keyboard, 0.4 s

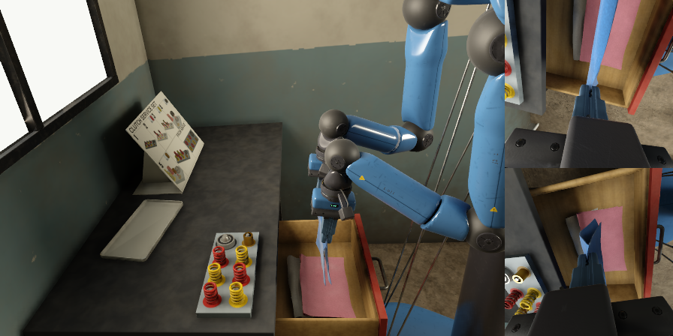R 139 625 953, -15 99 1, 98 15 -8, 2. L 124 624 771, -15 99 2, 98 16 -9, 2. Base. Camera 1545, -5 48 88, 100 9 0

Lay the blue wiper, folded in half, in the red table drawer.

R> d36 f32 s3 l4 x2 L> d36 f32 s3 q1 l3 x2
